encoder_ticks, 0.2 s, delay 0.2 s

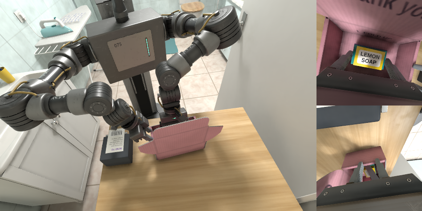R joints 98 28 -94 110 -65 5 94, 503 -75 81, 7 38 -92, -99 17 0, 36. L joints 109 5 -115 107 -63 -11 1, 536 36 47, 37 -7 -93, -18 -98 0, 95. Torso joints 599. Base. Camera 835 -93 645, -63 15 -76, 36 92 -12
3161,2363,981,3303,1312,2105,3122,36,3284,2104,742,3266,1331,1925,2055,95,599,0,0,2048

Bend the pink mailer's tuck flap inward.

3144,2356,967,3294,1318,2089,3112,36,3284,2102,739,3261,1336,1927,2052,95,608,0,0,2048
